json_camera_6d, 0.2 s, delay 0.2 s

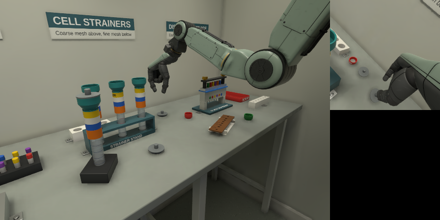R -27 -95 821, 3 95 33, -79 -18 59, 17, tips 20 30 149, 20 80 150, 8 53 90, -13 48 80. Base. Camera 320, -3 -94 -33
{"arm": {"position": [-0.027, -0.095, 0.821], "rotation": [-0.618, 0.271, -0.738, -0.786, -0.182, 0.591], "gripper": 0.017, "thumb": [0.020, 0.030, 0.149], "index": [0.020, 0.080, 0.150], "middle": [0.008, 0.053, 0.090], "ring": [-0.013, 0.048, 0.080]}, "base": [0.000, 0.000, 0.000]}

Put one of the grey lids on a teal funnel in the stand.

{"arm": {"position": [-0.018, -0.066, 0.859], "rotation": [-0.618, 0.274, -0.737, -0.786, -0.185, 0.590], "gripper": 0.016, "thumb": [0.019, 0.032, 0.149], "index": [0.020, 0.080, 0.150], "middle": [0.008, 0.053, 0.090], "ring": [-0.013, 0.048, 0.080]}, "base": [0.000, 0.000, 0.000]}
